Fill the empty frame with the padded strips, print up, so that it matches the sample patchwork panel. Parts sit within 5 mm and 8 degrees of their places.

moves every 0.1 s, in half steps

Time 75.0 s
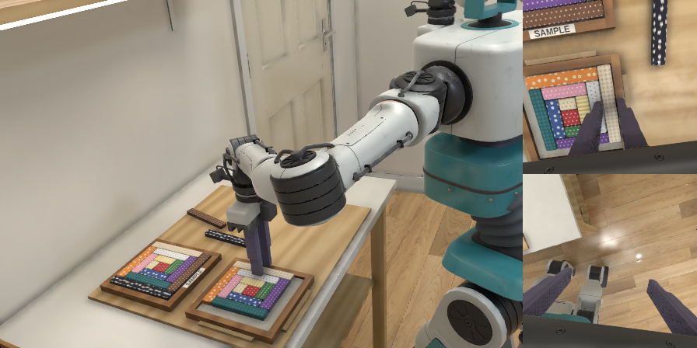C525 R606605577500600500580500560128e676550602 L483657469500600500547500588026e508575399

hold
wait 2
L500492500
L498482504500500500509
L486478523500502500500
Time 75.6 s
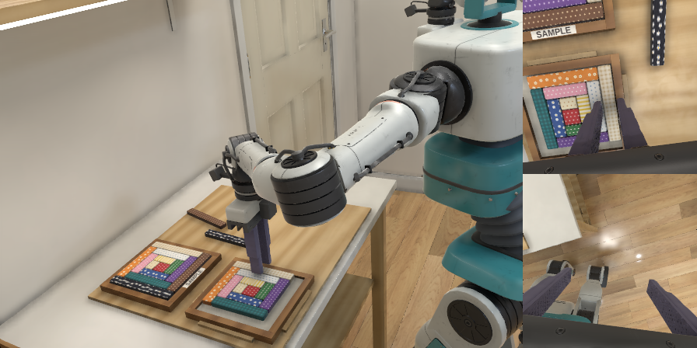C525 R606605577500600500580500560128e676550602 L483656469500600501547499588026e508575399

L472478549498506501500
L457486574500508500500
L446496591500510500500
L440500604500512500500
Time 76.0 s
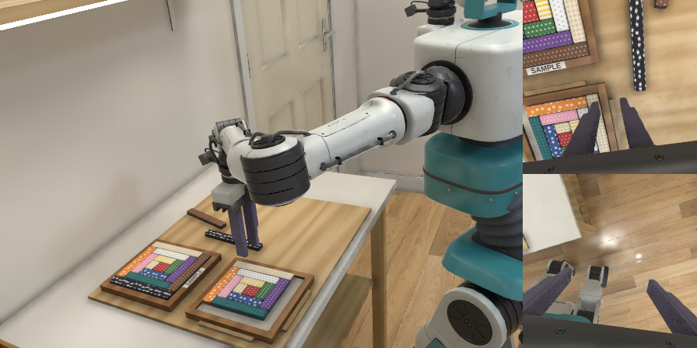C525 R606605577500600500580500560128e676550602 L474653483500600500552500586035e495572412

L437500610500514500500
L435500612500514500500e447478618
L434500610501512502500e459478618
L433498611502512503500
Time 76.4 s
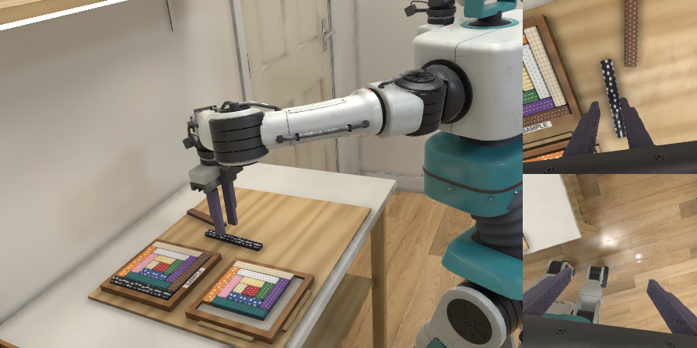C525 R606605577500600500580500560128e676549602 L461653508501600500560500580035e483568439

L434502610501512502500
L441512598501512502500
L449524584501512502500
L463524561501508502500
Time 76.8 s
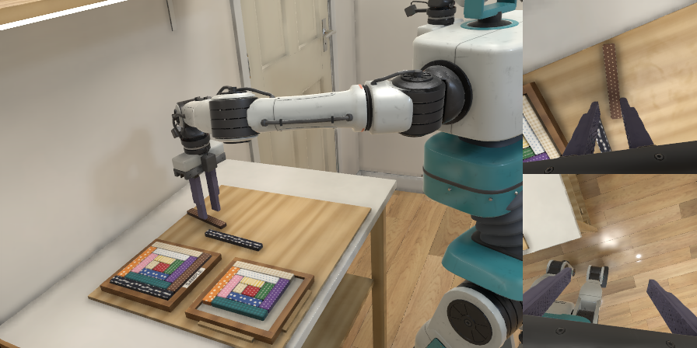C525 R606605577500600500580500560128e676550602 L449655530501600500567500574035e481570465

L474518538501506502500
L485510517
hold
hold
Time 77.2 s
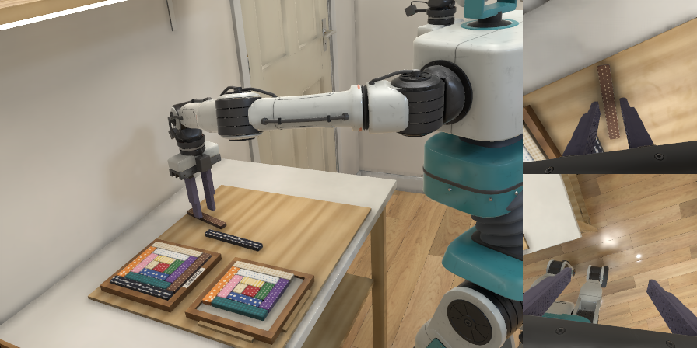C525 R606605577500600500580500560128e676550602 L445658535501600500569500572035e482573472

hold
hold
hold
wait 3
L499510498
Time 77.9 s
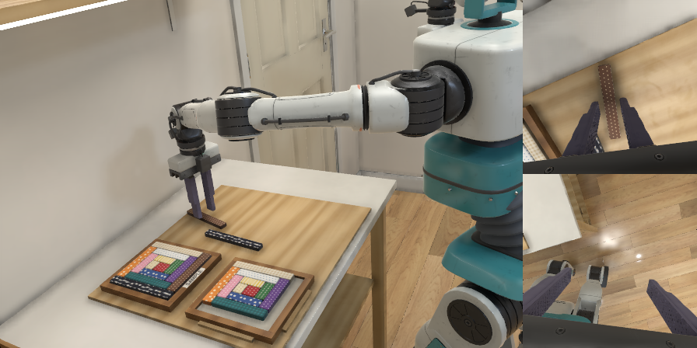C525 R606605577500600500580500560128e676550602 L445658535500600500569500573035e482573472

L499518498500498500500
L500518500e502498503
L502510499e501494502
L500504500
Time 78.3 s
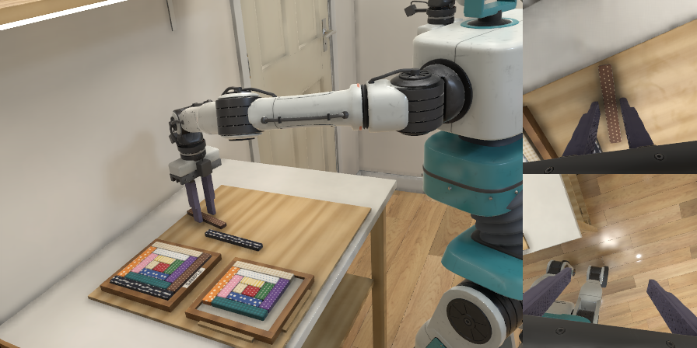C525 R606605577500600500580500560128e676549602 L445661535500600500568500573035e482573472

hold
hold
L500500500500500500481
hold
hold
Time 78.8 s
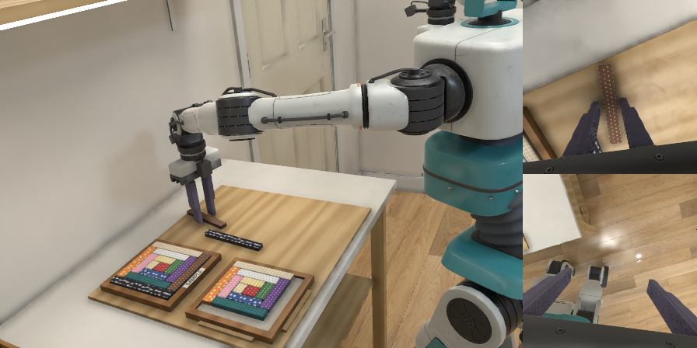C525 R606605577500600500580500560128e676549602 L445661535500600500568500573035e482573473

hold
hold
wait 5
L503500501
hold
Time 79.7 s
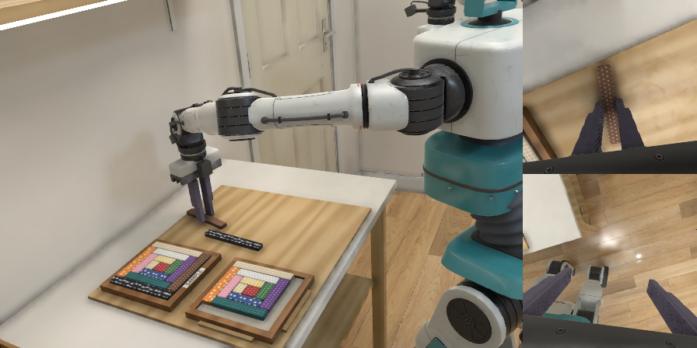C525 R606605577500600500580500560128e676549602 L445661535500600500568500573021e482573472

hold
hold
L500482500
L502464496500502500500
L512456478500510500500
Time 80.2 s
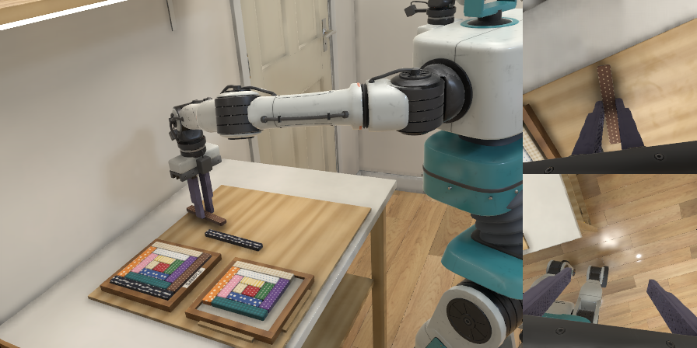C525 R606605577500600500580500560128e676549602 L445657534500600500569500573021e482571471

L527460452500520500500
L540474428500530500500
L551490409499540498500
L558500397499544498500
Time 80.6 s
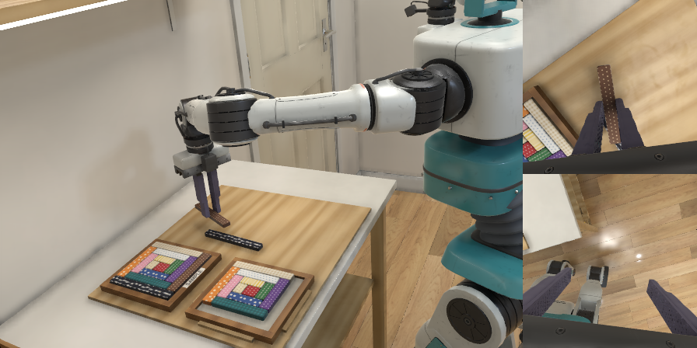C525 R606605577500600500580500560128e676549602 L453652520499600500583500556021e481568451

L561500393499546498500
L562500392499546498500
L564500391499546498500
L563502390499544498500
